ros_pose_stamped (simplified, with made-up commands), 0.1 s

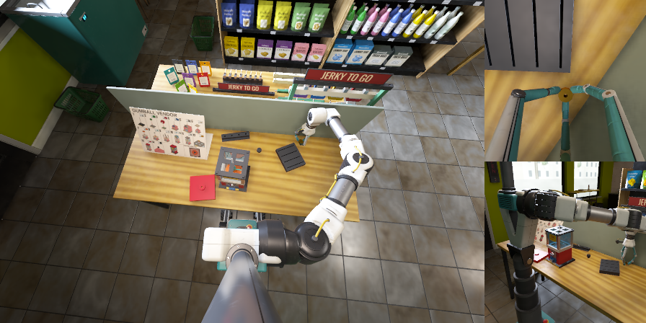R 646 -381 20, 0 0 -100, 100 -8 0, 24, tips 0 -18 199, 16 9 199, -17 10 200. Base. Camera 60 -8 1126, 36 2 -93, 3 -100 -1
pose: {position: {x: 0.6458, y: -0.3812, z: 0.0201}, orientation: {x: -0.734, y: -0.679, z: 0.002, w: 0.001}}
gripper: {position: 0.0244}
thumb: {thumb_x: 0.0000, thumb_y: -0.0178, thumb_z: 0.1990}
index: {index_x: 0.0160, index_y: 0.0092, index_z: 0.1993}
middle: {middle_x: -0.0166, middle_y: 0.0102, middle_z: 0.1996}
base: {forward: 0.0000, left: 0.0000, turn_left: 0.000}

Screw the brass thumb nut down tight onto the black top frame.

pose: {position: {x: 0.6453, y: -0.3807, z: 0.0648}, orientation: {x: -0.734, y: -0.679, z: 0.002, w: 0.002}}
gripper: {position: 0.0097}
thumb: {thumb_x: 0.0000, thumb_y: -0.0086, thumb_z: 0.1963}
index: {index_x: 0.0041, index_y: 0.0032, index_z: 0.1953}
middle: {middle_x: -0.0030, middle_y: 0.0019, middle_z: 0.1946}
base: {forward: 0.0001, left: 0.0001, turn_left: 0.000}
